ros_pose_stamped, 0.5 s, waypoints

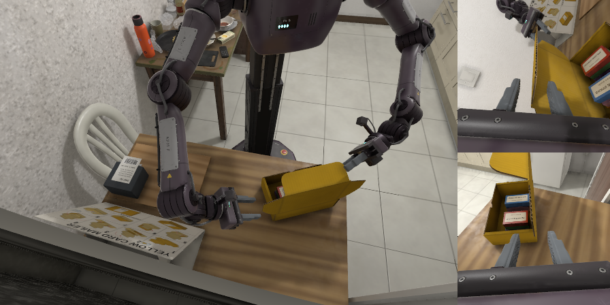R 545 -216 180, -4 82 -57, 100 5 0, 43. L 494 82 232, 39 -91 -14, -37 -1 -93, 42. Base. Camera 804 -309 906, -55 6 -83, 18 98 -5
right_pose: {position: {x: 0.5451, y: -0.2165, z: 0.1804}, orientation: {x: -0.613, y: -0.642, z: -0.319, w: 0.334}}
right_gripper: {position: 0.0429}
left_pose: {position: {x: 0.4938, y: 0.0821, z: 0.2315}, orientation: {x: -0.276, y: 0.702, z: -0.656, w: 0.017}}
left_gripper: {position: 0.0417}
base: {forward: 0.0000, left: 0.0000, turn_left: 0.000}

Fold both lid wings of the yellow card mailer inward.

right_pose: {position: {x: 0.5454, y: -0.2161, z: 0.1803}, orientation: {x: -0.613, y: -0.641, z: -0.318, w: 0.335}}
left_pose: {position: {x: 0.4896, y: 0.1407, z: 0.2381}, orientation: {x: -0.390, y: 0.694, z: -0.598, w: -0.094}}
base: {forward: 0.0001, left: 0.0000, turn_left: 0.000}
